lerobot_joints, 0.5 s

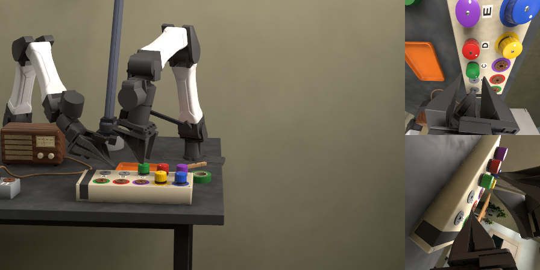R joints 44 28 110 -23 83 61, 418 134 74, 55 72 -42, -10 56 82, 0. L joints 13 19 86 73 77 -84, 413 226 98, -2 -22 -97, 99 -12 0, 44. Camera 2119 641 618, -96 -15 -25, -16 99 2
{"right_j1.pos": 44.4, "right_j2.pos": 28.2, "right_j3.pos": 109.9, "right_j4.pos": -22.7, "right_j5.pos": 82.7, "right_j6.pos": 61.5, "right_grip.pos": 0, "left_j1.pos": 12.5, "left_j2.pos": 19.0, "left_j3.pos": 86.2, "left_j4.pos": 73.2, "left_j5.pos": 77.1, "left_j6.pos": -84.2, "left_grip.pos": 59}

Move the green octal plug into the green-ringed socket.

{"right_j1.pos": 44.5, "right_j2.pos": 29.0, "right_j3.pos": 110.3, "right_j4.pos": -24.9, "right_j5.pos": 83.0, "right_j6.pos": 61.4, "right_grip.pos": 0, "left_j1.pos": 12.6, "left_j2.pos": 19.0, "left_j3.pos": 87.3, "left_j4.pos": 71.2, "left_j5.pos": 77.1, "left_j6.pos": -84.3, "left_grip.pos": 59}
